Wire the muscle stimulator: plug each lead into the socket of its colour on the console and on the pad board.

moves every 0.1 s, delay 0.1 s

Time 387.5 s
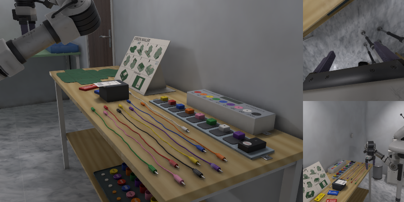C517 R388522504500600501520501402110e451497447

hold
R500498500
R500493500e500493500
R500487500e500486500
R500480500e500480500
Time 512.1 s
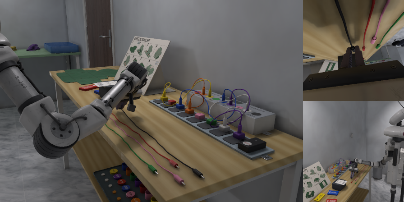C517 R468585508467573560413502450011e443567396

R524455492496489486500
R532459489495488484500
R537465487495488484500
R541470486496489484500
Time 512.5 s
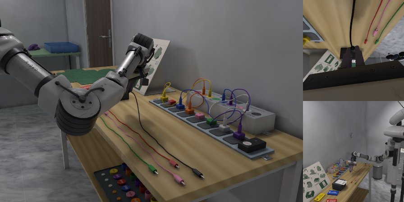C517 R479566504475583550424516436011e457552396

R543474485496489484500e520463499
R544478484495488484500e518463499
R545480483495488484500e515466499
R546483483495489484500e511471500
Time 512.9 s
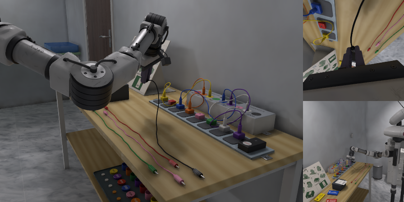C517 R497556497486590541441526423011e466536397

R546485484496489483500e509474500
R546486484496488483500e507476499
R546488483495489484500e506478499
R546489483495489484500e505480500
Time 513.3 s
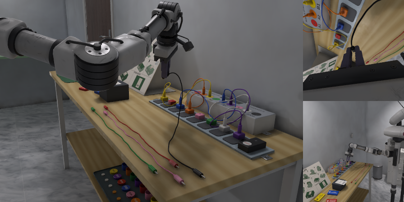C517 R516549490501594534462532413011e470525397

R546492483495489484500e503484499
R546493483496488484500e502486498
R545494483496488483500e502488498
R545496482495489483500e501490497
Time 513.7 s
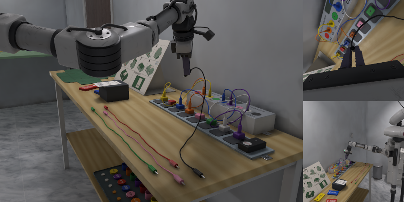C517 R538545481520594529488532406011e472516396

R545498482495489483500e501492498
R545499483496488484500e500495498
R545500483496488484500
R545502483496489484500
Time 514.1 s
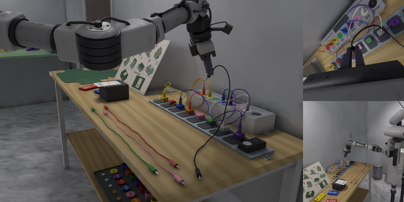C517 R557545474536589527511525404011e473513396

R544505483495489483500
R543508483495489483500
R543511483496488483500e499506500
R542515484496488484500e499506502
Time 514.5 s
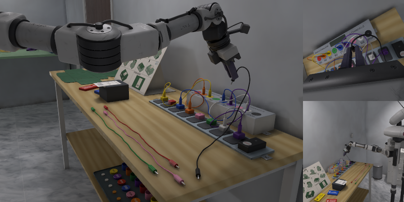C517 R575548466551581528532513406011e473515397

R538523485496489484500
R532533488496490485500
R523538492497492488500
R512537497
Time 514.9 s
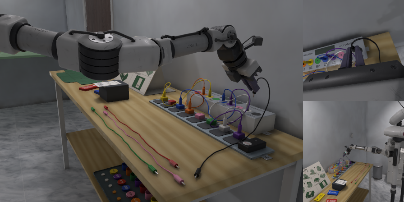C517 R588559460562571532546499411011e472522399

R504527499
R501513500
hold
hold
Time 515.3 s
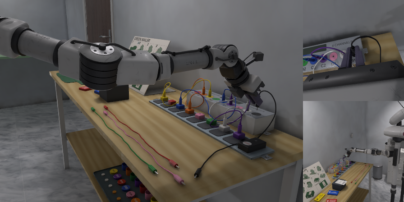C517 R590567460563571532547498412011e471525401

hold
R500505501
R499509501500500499500
R499511501
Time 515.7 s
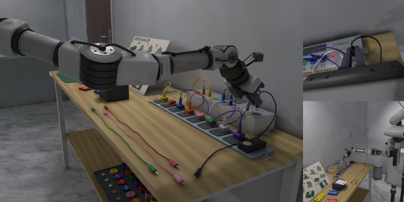C517 R589568460563570532547498412011e471526401

R500510500
R500511500
R500514501499500501500
R500518501499500502500e502500506
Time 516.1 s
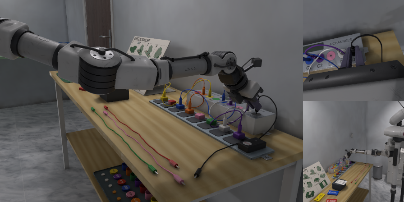C517 R589571460564570532547498412011e471528401

R500520501498500503500e502500508
R499519500
R499517500
R499507500500500502500
